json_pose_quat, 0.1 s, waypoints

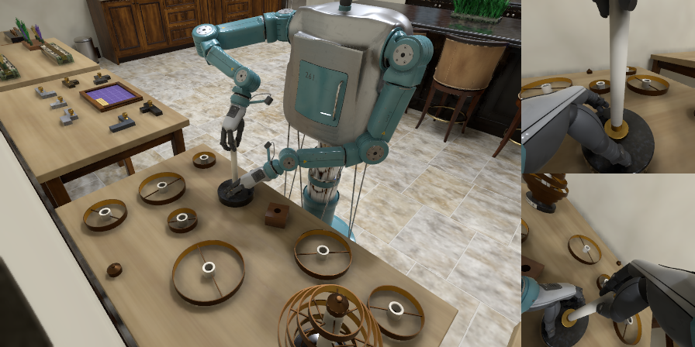R 434 -99 983, 0 0 -100, 97 22 0, 13, tips 14 30 124, 22 56 125, 4 61 126. L 431 -91 809, 10 -64 -76, -100 -7 -7, 90, tips 13 5 125, 21 -101 125, 4 -100 125. Base. Camera 975 598 1542, -55 -57 -61, -73 69 1
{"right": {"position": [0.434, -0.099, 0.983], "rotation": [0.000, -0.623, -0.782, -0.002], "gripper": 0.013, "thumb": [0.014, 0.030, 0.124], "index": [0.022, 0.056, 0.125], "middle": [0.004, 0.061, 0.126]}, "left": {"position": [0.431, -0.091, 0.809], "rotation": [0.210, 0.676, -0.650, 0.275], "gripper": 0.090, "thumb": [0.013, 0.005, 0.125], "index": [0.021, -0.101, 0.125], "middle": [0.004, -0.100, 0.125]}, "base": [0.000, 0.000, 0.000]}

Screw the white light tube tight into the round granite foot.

{"right": {"position": [0.434, -0.101, 0.981], "rotation": [0.001, -0.625, -0.780, 0.000], "gripper": 0.015, "thumb": [0.010, 0.028, 0.124], "index": [0.022, 0.057, 0.125]}, "left": {"position": [0.424, -0.070, 0.849], "rotation": [0.208, 0.675, -0.653, 0.274], "gripper": 0.091, "thumb": [0.014, 0.006, 0.125], "middle": [0.004, -0.101, 0.125]}}
